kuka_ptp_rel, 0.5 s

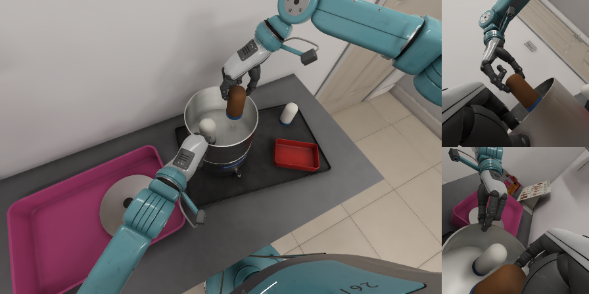R joints 87 21 -84 63 112 -66 -52, 545 -51 305, 0 0 -100, 3 100 0, 27, tips 15 18 124, 15 76 125, 6 44 64. L joints 17 37 -39 120 23 -31 16, 456 63 240, 46 -40 -79, -60 52 -61, 0, tips 16 -40 123, 17 -55 125, 7 -45 63. Torso joints 425. Base. Camera 227 112 707, 41 -16 -90, -32 -95 2

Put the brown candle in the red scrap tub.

R: PTP_REL {A1 3.62, A2 15.39, A3 1.61, A4 17.70, A5 1.47, A6 -2.93, A7 5.91}
R: GRIP(12.2)
L: PTP_REL {A1 -0.03, A2 0.01, A3 -0.02, A4 -0.08, A5 0.01, A6 0.10, A7 -0.02}
